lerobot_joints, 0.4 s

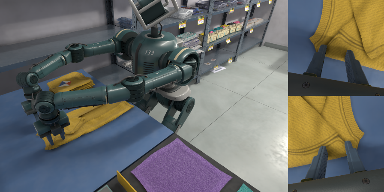R joints 94 8 -96 39 106 -84 -60, 628 -83 834, 0 18 -98, 100 0 0, 32. L joints 93 1 -94 31 -76 85 -61, 631 50 834, 0 -18 -98, -100 1 0, 35. Torso joints 246. Base. Camera 744 698 1416, -56 -61 -56, -74 68 0
{"right_j1.pos": 93.7, "right_j2.pos": 8.5, "right_j3.pos": -95.9, "right_j4.pos": 39.0, "right_j5.pos": 105.6, "right_j6.pos": -84.4, "right_j7.pos": -60.3, "right_grip.pos": 29, "left_j1.pos": 92.6, "left_j2.pos": 1.5, "left_j3.pos": -93.5, "left_j4.pos": 30.8, "left_j5.pos": -76.4, "left_j6.pos": 85.5, "left_j7.pos": -61.4, "left_grip.pos": 32, "t1.pos": 246.2, "forward.pos": 0.0, "left.pos": 0.0, "turn_left.pos": 0.0}

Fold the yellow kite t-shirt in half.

{"right_j1.pos": 93.3, "right_j2.pos": 8.6, "right_j3.pos": -96.0, "right_j4.pos": 39.2, "right_j5.pos": 105.3, "right_j6.pos": -83.9, "right_j7.pos": -60.1, "right_grip.pos": 29, "left_j1.pos": 92.2, "left_j2.pos": 1.5, "left_j3.pos": -93.6, "left_j4.pos": 30.9, "left_j5.pos": -76.6, "left_j6.pos": 85.1, "left_j7.pos": -61.5, "left_grip.pos": 32, "t1.pos": 246.2, "forward.pos": -0.1, "left.pos": 0.2, "turn_left.pos": 0.0}
